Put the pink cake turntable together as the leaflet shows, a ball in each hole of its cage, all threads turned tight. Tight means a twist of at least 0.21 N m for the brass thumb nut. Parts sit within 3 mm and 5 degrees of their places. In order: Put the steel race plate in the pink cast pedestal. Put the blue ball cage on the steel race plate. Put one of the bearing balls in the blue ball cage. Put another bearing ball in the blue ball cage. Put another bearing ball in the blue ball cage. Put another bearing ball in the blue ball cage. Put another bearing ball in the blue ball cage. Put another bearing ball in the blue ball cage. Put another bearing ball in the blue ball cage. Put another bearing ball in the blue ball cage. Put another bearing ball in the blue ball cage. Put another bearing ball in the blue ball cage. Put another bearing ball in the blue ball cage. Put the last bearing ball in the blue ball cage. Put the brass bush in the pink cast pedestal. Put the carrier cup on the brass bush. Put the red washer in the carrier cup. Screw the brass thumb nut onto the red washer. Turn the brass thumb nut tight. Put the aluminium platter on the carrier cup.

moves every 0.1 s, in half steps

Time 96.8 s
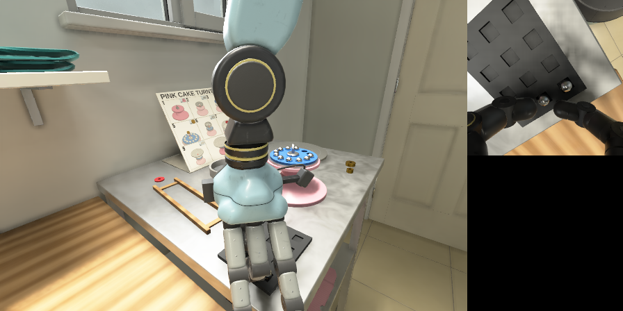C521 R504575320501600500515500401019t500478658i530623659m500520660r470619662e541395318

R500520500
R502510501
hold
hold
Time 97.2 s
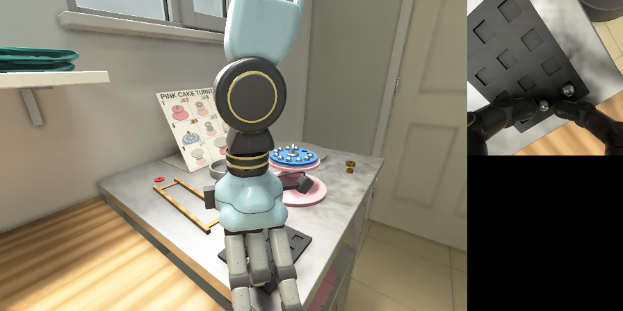C521 R504577320500600500515500401019t500478658i530623659m500520660r470619662e540397318

hold
R500500500t500503500i500502498m500497500
Rt500505500m500495500
hold
Rt500504500m500495500
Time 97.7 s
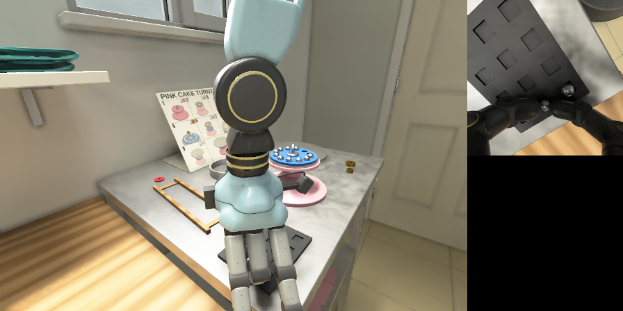C521 R504577320500600500515500401010t500482658i530622659m500516660r470619662e540397318

Rt500504500m500495500
Rt500499500m500499500
Rt500500498i500501499m500498498r500504496
Rt500500498i500498501r500502499
Rt500502499i500497502m500497499r500500499
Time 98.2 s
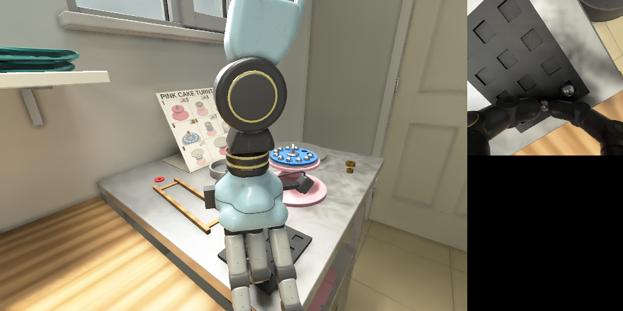C521 R504577320500600500515500401009t500482657i530620661m500514659r470618662e540397318

Ri500498502r500499500
R502490501500502500500r500496503
R503474502i500502498r500494505
R512456517499508502500
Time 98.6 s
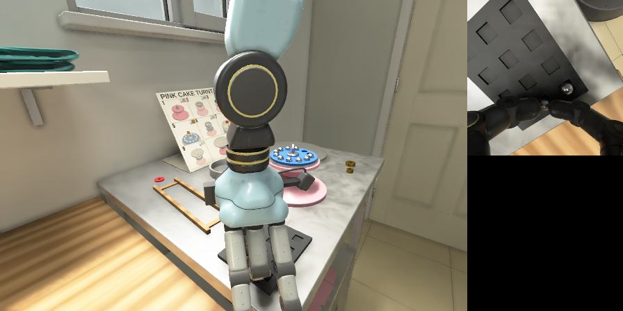C521 R504574320500600500515500401008t500482658i530616665m500514660r470616664e541395318

R526442539497520500500
R539436559497530500500e572450534
R546436569496534499500e576452535
R547438570496536499500e580456537
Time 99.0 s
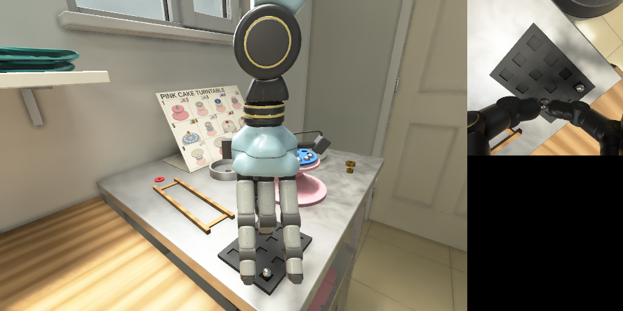C521 R512561331499600499495499400008t500482658i530612668m500514660r470612667e556384325

R547442570496538499500
R549446571497536500500
R547452570497536500500
R547460570497536500500
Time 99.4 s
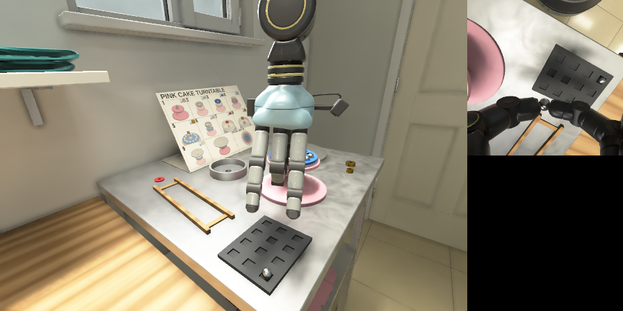C521 R522549347498600497467496406008t500482658i530612668m500514660r470612667e573376331

R547466570496536499500
R547472570496536502500
R547480570496538502500
R547488570497538500500
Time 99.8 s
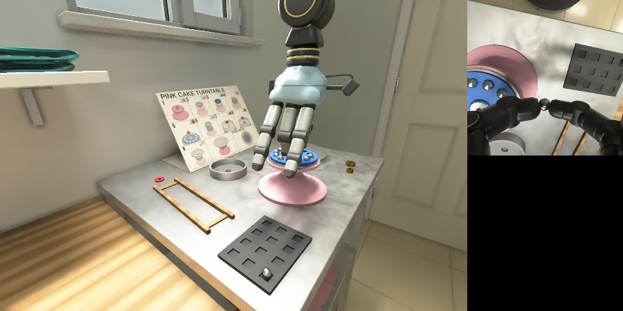C521 R533542362496600494442493419008t500482658i530612668m500514660r470612667e585373336

R547494570499536502500
R549500569499534502500
R547506567499534502500
R539512562499532502500
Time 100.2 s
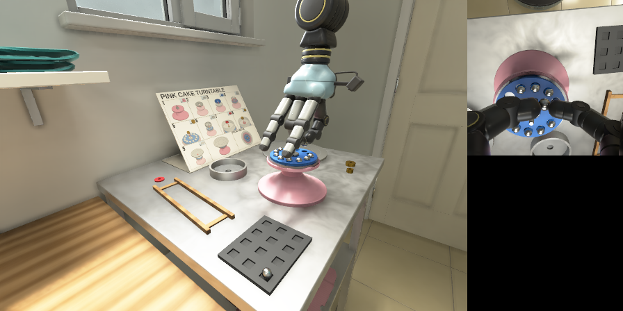C521 R543542377493600494422491438008t500482658i530612668m500514660r470612667e593374342

R535520554499528502500
R528528539499520502500
R518536526500512500500
R508536513502506501500
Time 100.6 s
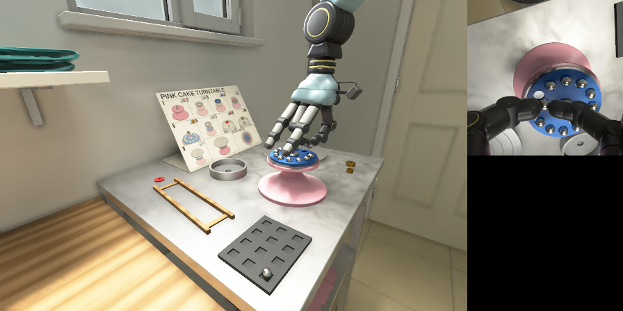C521 R549548386491599495413490451008t500482658i530612668m500514660r470612667e595378349

R502530501
R501518498
hold
hold
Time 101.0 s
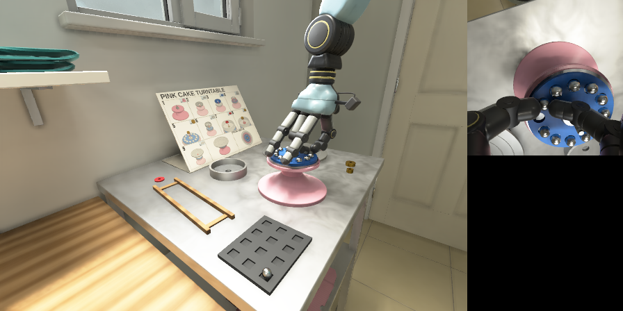C521 R549553386490599495413489452008t500482658i530612668m500514660r470612667e594381352

hold
hold
R500500500500502500500t500501499i500503498m500498499
Rt500501500i500501500m500499500
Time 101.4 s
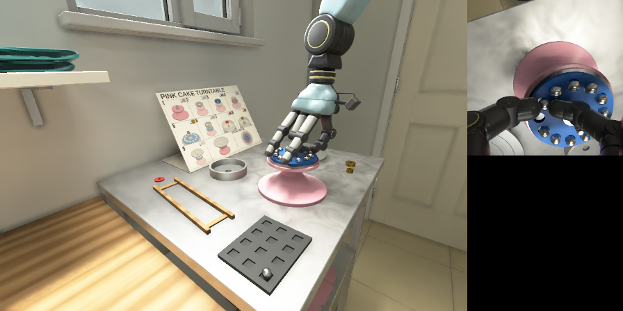C521 R549553386490599495413489452008t500482658i530612667m500514660r470612667e594381352

R500498500t500499500m500501500
R500496500
R499482494t500498500m500502500e496486482
R497468480t500498500m500502500e498474466
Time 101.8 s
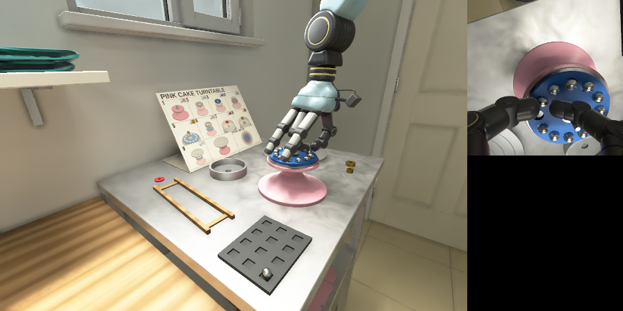C521 R549550386490599495413489453011t500481658i530612667m500515660r470612667e593379350

R489470447500498497500t500496500i500504497m500505500r500505497e489470454
R481484416501498496500i500508494r500508493e473472445
R471500401502500497500i500510492r500510492
R465510399502500497500i500508493r500508493
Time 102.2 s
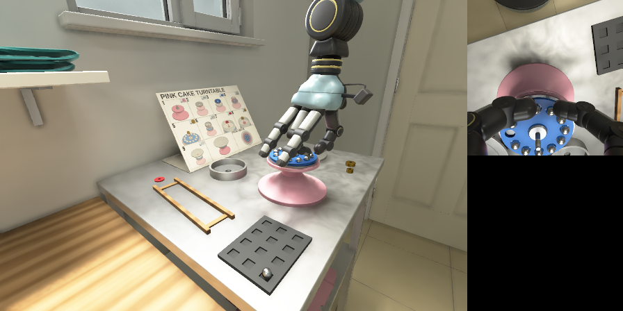C521 R544548367492600497413492452018t500478658i530620661m500520660r470620661e588374339

R461518406501500496500
R455524409501500496500i500503497r500503498
R449528412501500496500e435512464
R445530414502500497500r500501499e437518471
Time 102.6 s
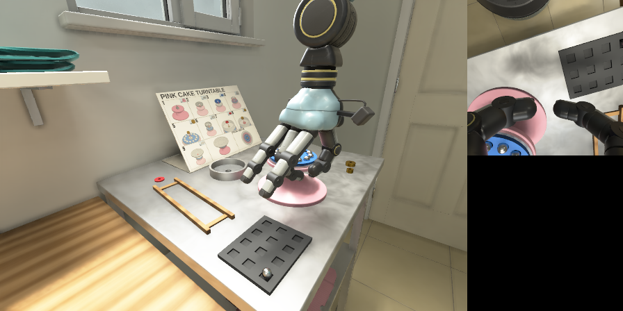C521 R534553348496600498412495452019t500478658i530624657m500520660r470625657e574375330

R443532415502500497500e436522472
R442534414e434526468
R442534417501500498500e431528456
R446534422501500498500
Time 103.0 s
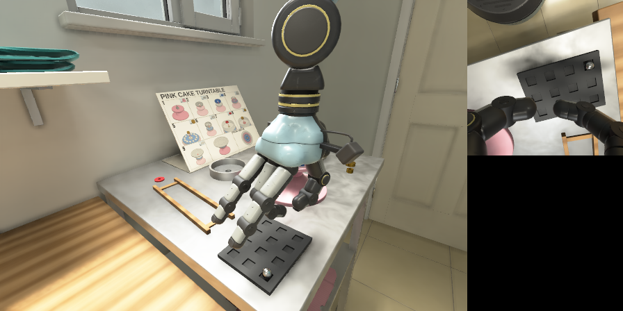C521 R523560332498600499412497452019t500478658i530624657m500520660r470624657e559380321

R448532429501498498500
R452532434501498498500
R461532446501500498500
R469534454501500498500
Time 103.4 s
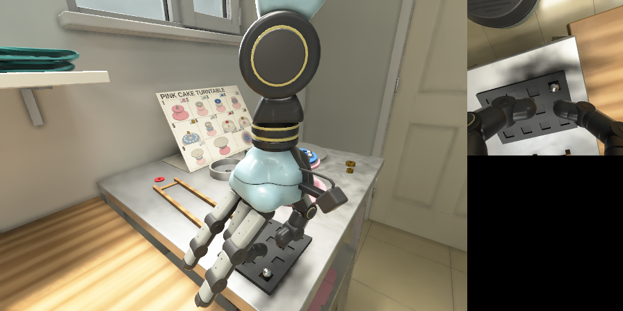C521 R512568316500600500412500452019t500478658i530624657m500520660r470624657e546387310

R480536473
R493538490
R500532500
R502524501
